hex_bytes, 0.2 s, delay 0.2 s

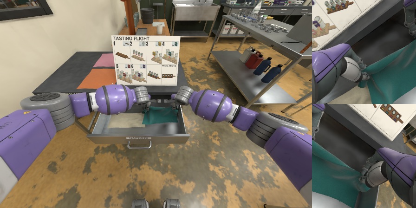R 112 534 416, 0 100 -8, -1 8 100, 0, tips 17 43 123, 21 59 124, 4 50 125, -13 52 121. L -54 534 415, 0 100 -8, 1 -8 -100, 0, tips 16 -39 125, 22 -52 126, 4 -48 126, -13 -47 122. Base. Head 0 50. Camera 1330, 0 77 64, 100 0 0

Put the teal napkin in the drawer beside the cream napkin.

80085687A8367FF7FFFFF8008008008008008008008008008008008007FF7A88777CA801800FF8800800800800800800800800800800800800800800800800800
